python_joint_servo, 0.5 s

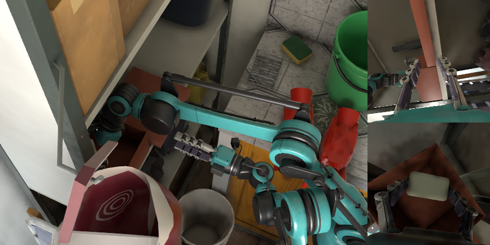R joints -4 40 98 21 68 134, 770 -37 95, 35 36 -87, 72 -69 0, 99. L joints -55 49 158 -90 55 0, 570 -225 19, 100 0 0, 0 0 -100, 46. Torso joints 176. Camera 265 425 1393, 21 -45 -87, -90 -43 1
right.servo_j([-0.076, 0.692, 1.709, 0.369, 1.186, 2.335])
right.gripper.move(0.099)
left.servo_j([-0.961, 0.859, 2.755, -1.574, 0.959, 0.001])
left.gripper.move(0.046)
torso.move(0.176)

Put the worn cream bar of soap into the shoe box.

right.servo_j([-0.079, 0.751, 1.902, 0.368, 1.191, 2.334])
right.gripper.move(0.093)
left.servo_j([-0.961, 0.859, 2.756, -1.576, 0.959, 0.002])
